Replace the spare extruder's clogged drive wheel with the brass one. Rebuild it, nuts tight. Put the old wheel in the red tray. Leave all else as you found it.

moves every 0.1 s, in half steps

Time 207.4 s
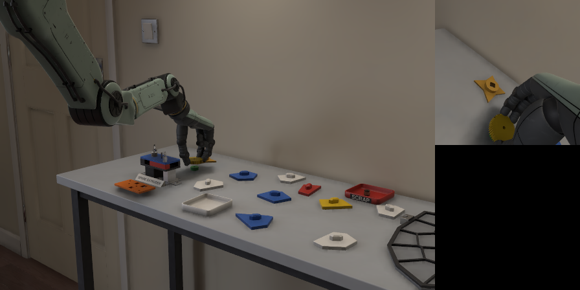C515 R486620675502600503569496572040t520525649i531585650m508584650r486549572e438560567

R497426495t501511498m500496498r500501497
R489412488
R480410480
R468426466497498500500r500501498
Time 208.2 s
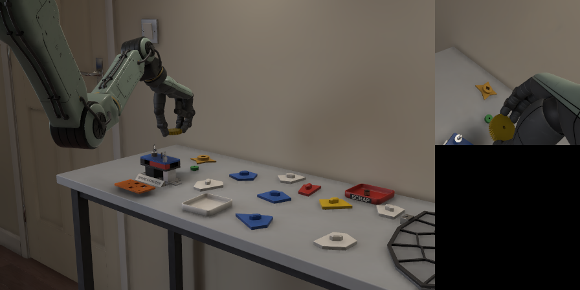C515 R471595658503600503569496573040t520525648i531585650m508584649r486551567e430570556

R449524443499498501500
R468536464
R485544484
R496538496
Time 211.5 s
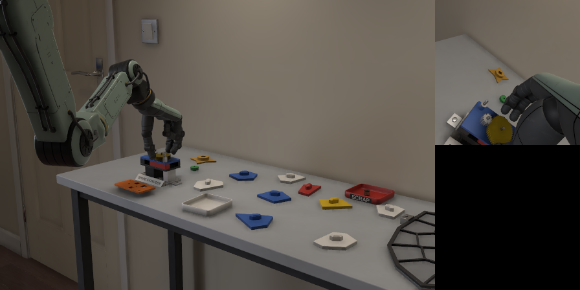C515 R464608651502600503568497573053t519519649i531592650m508591649r486551569e425576545

R499450499t500494500r500499506
R492450491r500499506
R484456475r500499506
R470470452
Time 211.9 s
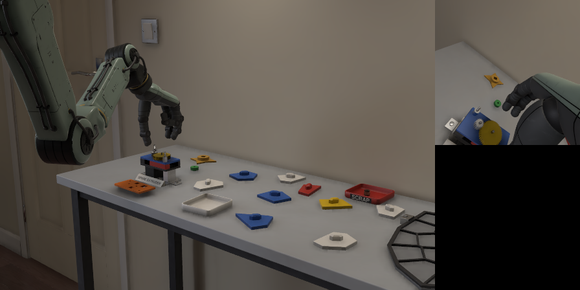C515 R463597649502600503568496573066t519513649i531598650m508599649r486549577e425576545

R455484433497502503500
R448502424
R451518426496500502500
R461542441496500502500
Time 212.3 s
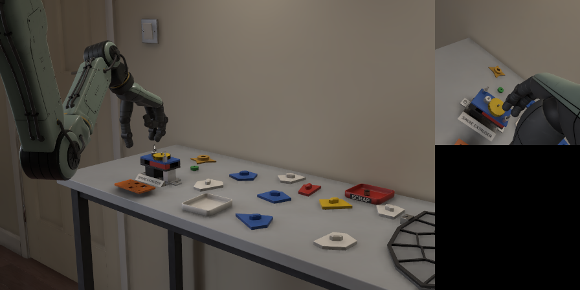C515 R452597633501600502569498573067t519513649i531598650m508599649r486549579e420581532

R474560458
R486558477
R494544492
R499524499499500501500
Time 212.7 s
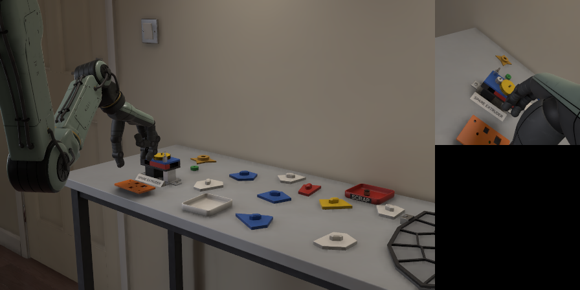C515 R448608627501600501569499573067t519513649i531598650m508599649r486549579e418583523

hold
hold
hold
R501516499500502500500
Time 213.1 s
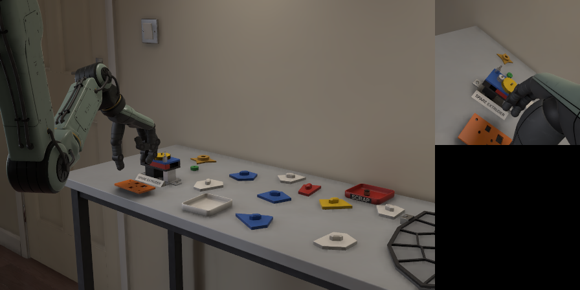C515 R448609627500600501569500573067t519513649i531598650m508599649r486549579e418583523

R500534497
R499546499
R500548500
R501542499
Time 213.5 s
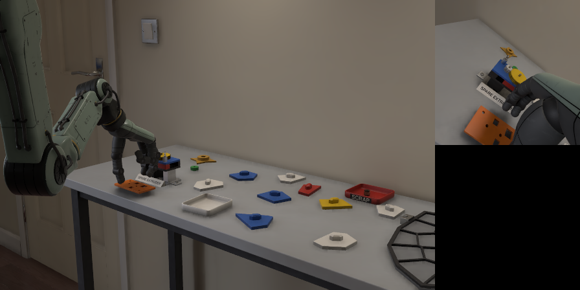C515 R448620627500600500569500572067t519513649i531598650m508599649r486549579e418584520

R501532499
R500526500
R500524500
R500514500
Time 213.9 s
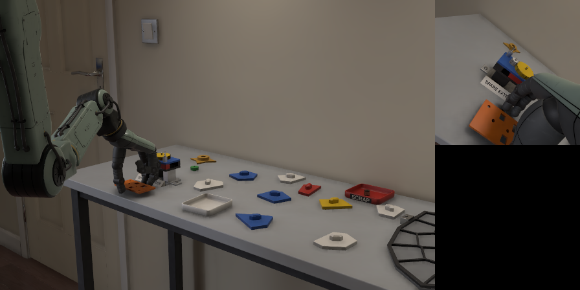C515 R448625627500600500569500572067t519513649i531598650m508599649r486549579e417584518

hold
hold
R500498503t500502500i500498499m500499500
Rt500506500i500495499m500495500
Ri500495500
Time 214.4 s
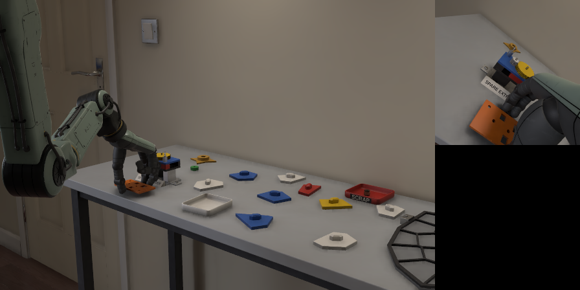C515 R448625627500600500569500572060t519516649i531595649m508596649r486549579e417584518

Rt500505500i500495500m500495500
Rt500504500i500495500m500496500
Rt500504500i500495500m500496500
Rt500499500i500501500m500496500
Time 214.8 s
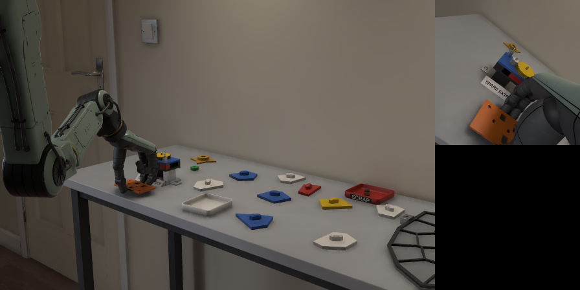C515 R448625627500600500569500572053t519519649i531591650m508592650r486549579e417584518

Rt500501500i499500500m500500501
Rt500506500i499498500m500499500r500500499
Rt501511499i499495500m500498499r500500496
Rt501511499m500496499
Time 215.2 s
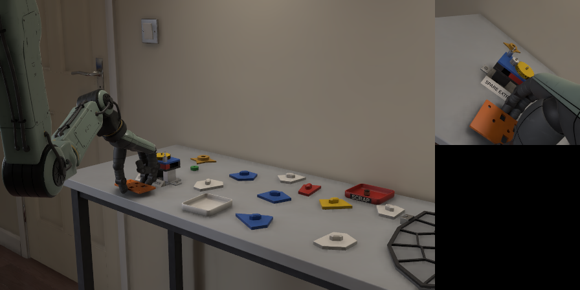C515 R448625627500600500569500572052t519520649i530591650m508592650r486549577e417584518

Rt501511498i500493499m500494498r500500496
Rm500494499r500500497
Rr500500497
R500498500r500501497
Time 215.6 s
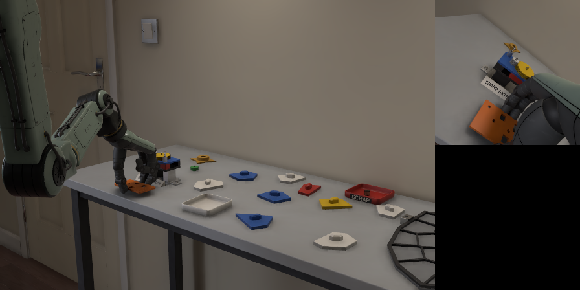C515 R448625627500600500569500572052t520520648i531590650m508591650r486549573e417584518

R500484500
R501464501r500501497
R502438504
R503416508r500501497
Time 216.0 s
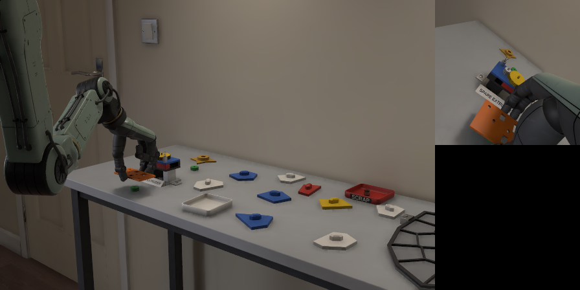C515 R448615628500600501569499572052t520520648i531590650m508591650r486550570e418583520

R509404516
R519404530
R527426548500498500500
R533452565501498501500
